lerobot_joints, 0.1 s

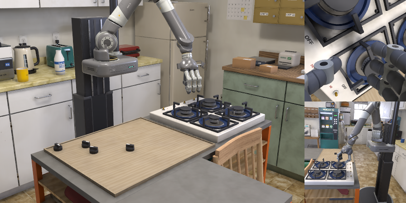R joints -58 29 -17 121 -36 30 89, 480 265 153, 33 -16 -93, 82 -44 37, 46, tips 0 -35 176, 30 33 178, 0 34 178, -30 33 178. Torso joints 869. Base. Camera 1625 -1164 645, -68 67 -30, 70 71 0
{"j1.pos": -58.4, "j2.pos": 29.3, "j3.pos": -17.3, "j4.pos": 121.1, "j5.pos": -35.6, "j6.pos": 30.2, "j7.pos": 89.1, "grip.pos": 30, "thumb_x.pos": 0.0, "thumb_y.pos": -34.5, "thumb_z.pos": 175.6, "index_x.pos": 30.3, "index_y.pos": 33.2, "index_z.pos": 177.9, "middle_x.pos": 0.0, "middle_y.pos": 34.4, "middle_z.pos": 177.8, "ring_x.pos": -30.3, "ring_y.pos": 32.9, "ring_z.pos": 177.8, "t1.pos": 869.5, "forward.pos": 0.0, "left.pos": 0.0, "turn_left.pos": 0.0}

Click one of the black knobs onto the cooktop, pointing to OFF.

{"j1.pos": -52.8, "j2.pos": 28.6, "j3.pos": -18.1, "j4.pos": 121.7, "j5.pos": -31.4, "j6.pos": 32.3, "j7.pos": 88.4, "grip.pos": 31, "thumb_x.pos": 0.0, "thumb_y.pos": -35.4, "thumb_z.pos": 175.7, "index_x.pos": 30.3, "index_y.pos": 33.3, "index_z.pos": 178.1, "middle_x.pos": 0.0, "middle_y.pos": 33.9, "middle_z.pos": 177.7, "ring_x.pos": -30.3, "ring_y.pos": 33.3, "ring_z.pos": 177.8, "t1.pos": 869.5, "forward.pos": 0.0, "left.pos": 0.0, "turn_left.pos": 0.0}
